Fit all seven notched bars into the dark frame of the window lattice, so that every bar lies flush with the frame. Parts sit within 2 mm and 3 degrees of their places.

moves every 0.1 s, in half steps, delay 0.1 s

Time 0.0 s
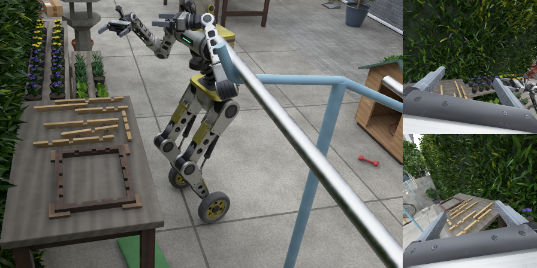C533 R396697769466507406406506534110e459745846 L460647688401507515515504599110e537694633

hold
R500494500 L500494500
R500482500e500482500 L500482500e500482500
R500468500e503468499 L500470500e502468501
R500466500e505464498 L500466500e504466500
R500478500e503476499 L500476500e502476501
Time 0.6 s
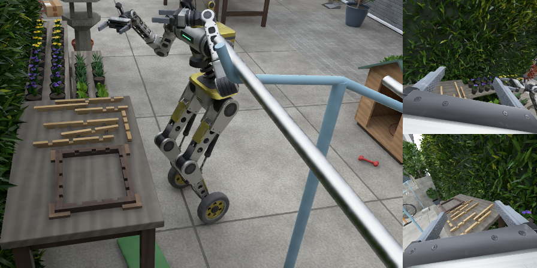C533 R396691769466507406406506534110e458740846 L460642688401507515515504599110e537688633

hold
hold
hold
hold
L489514492500498496460
L475532484500494491460
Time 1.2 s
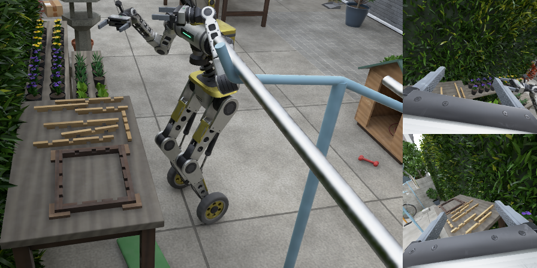C533 R396690769466507406406506534110e459739846 L460641688401507515515504599110e537687633

L454558471500488487460
L441580462500482479464
L434596453500476475500
L434602449501470473500
L437608448503464472500
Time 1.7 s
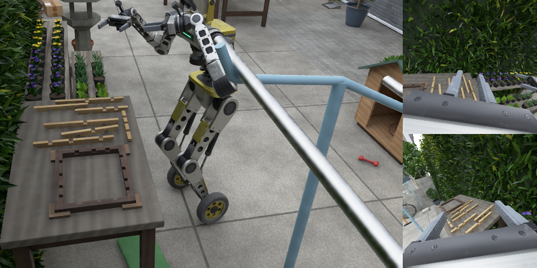C533 R396690769466507406406506534110e459738846 L446660678403524500500503600034e532693634

L443612449504458471500
L450616450507452470500
L456616451512446470500
L465614456514442474500
L475610462515440476500e436504522
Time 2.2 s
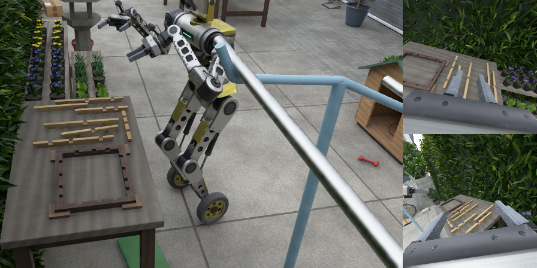C533 R396690769466507406406506534110e459738846 L432690665421550465459501591034e515700638

L484604466517438477500e448482513
L491596470518438480500e446472516
L497592476518438483500e450476516
L502588479519438485500e454478518
L507584483521438491500e461482518
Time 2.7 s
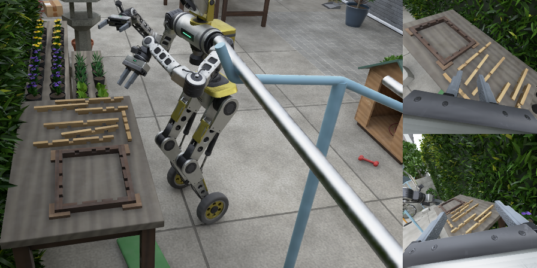C533 R396690769466507406406506534110e458739846 L429717657460569440417501555034e502695643

L511582488522438493500e465486518
L514578491521438495500e467488519
L515574492520438497500e470490518
L516570495519440499500e476488515
L514562499518446501500e483488511
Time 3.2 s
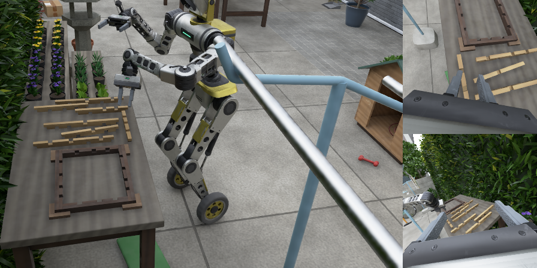C533 R396690769466507406406506534110e459738846 L432737654496581441400500507034e494692646

L512544499514458503500e490488506
L509530500508472502500e494490503
L504514500504486502500e497492501
L501504503
hold
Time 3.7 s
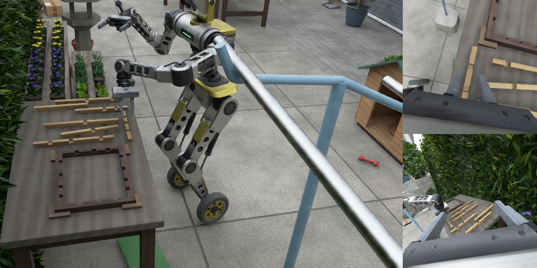C533 R396690769466507406406506534110e458739846 L435747653514586452404500473034e491689648

hold
L499504502506502501500
L495512504514502503500
L494532506522500505500
L494552508526500507500
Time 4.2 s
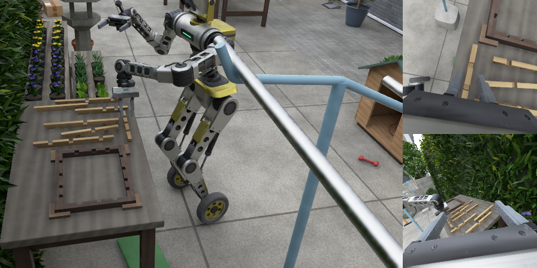C533 R396690769466507406406506534110e458739846 L434749654512590457404500474034e493691647

L497560505518502505500
L498554504
L500538500
L498522499
L500508500
